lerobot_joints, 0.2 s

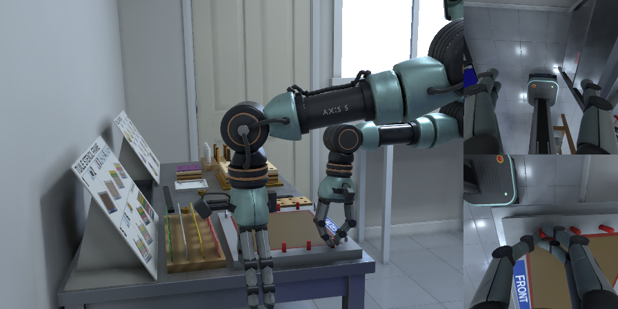R joints -14 9 104 14 -83 0, 366 -255 45, 12 10 -99, 99 2 12, 0, tips 0 -8 145, 12 10 148, -12 2 144. L joints 50 -17 28 -11 -80 106, 619 53 128, 0 0 -100, 0 -100 0, 126, tips 0 75 145, 12 -74 147, -12 -74 147. Torso joints 932. Base. Camera 731 687 450, -14 -97 -20, -99 15 -3
{"right_j1.pos": -14.2, "right_j2.pos": 8.5, "right_j3.pos": 104.4, "right_j4.pos": 13.7, "right_j5.pos": -82.9, "right_j6.pos": 0.1, "right_grip.pos": 0, "right_thumb_x.pos": 0.0, "right_thumb_y.pos": -7.9, "right_thumb_z.pos": 145.3, "right_index_x.pos": 11.5, "right_index_y.pos": 10.0, "right_index_z.pos": 147.9, "right_middle_x.pos": -11.5, "right_middle_y.pos": 2.5, "right_middle_z.pos": 144.3, "left_j1.pos": 50.4, "left_j2.pos": -17.5, "left_j3.pos": 27.6, "left_j4.pos": -11.3, "left_j5.pos": -79.6, "left_j6.pos": 105.8, "left_grip.pos": 100, "left_thumb_x.pos": 0.0, "left_thumb_y.pos": 75.1, "left_thumb_z.pos": 145.4, "left_index_x.pos": 11.5, "left_index_y.pos": -74.1, "left_index_z.pos": 146.5, "left_middle_x.pos": -11.5, "left_middle_y.pos": -74.1, "left_middle_z.pos": 146.5, "t1.pos": 932.0, "forward.pos": 0.0, "left.pos": 0.0, "turn_left.pos": 0.0}

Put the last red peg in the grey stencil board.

{"right_j1.pos": -14.2, "right_j2.pos": 8.5, "right_j3.pos": 104.3, "right_j4.pos": 13.7, "right_j5.pos": -82.8, "right_j6.pos": 0.1, "right_grip.pos": 0, "right_thumb_x.pos": 0.0, "right_thumb_y.pos": -0.3, "right_thumb_z.pos": 142.1, "right_index_x.pos": 11.5, "right_index_y.pos": -3.7, "right_index_z.pos": 142.1, "right_middle_x.pos": -11.5, "right_middle_y.pos": 0.8, "right_middle_z.pos": 143.6, "left_j1.pos": 50.4, "left_j2.pos": -17.5, "left_j3.pos": 27.7, "left_j4.pos": -11.3, "left_j5.pos": -79.7, "left_j6.pos": 105.7, "left_grip.pos": 100, "left_thumb_x.pos": 0.0, "left_thumb_y.pos": 75.2, "left_thumb_z.pos": 145.4, "left_index_x.pos": 11.5, "left_index_y.pos": -74.1, "left_index_z.pos": 146.5, "left_middle_x.pos": -11.5, "left_middle_y.pos": -74.1, "left_middle_z.pos": 146.5, "t1.pos": 931.9, "forward.pos": 0.0, "left.pos": -0.2, "turn_left.pos": 0.0}
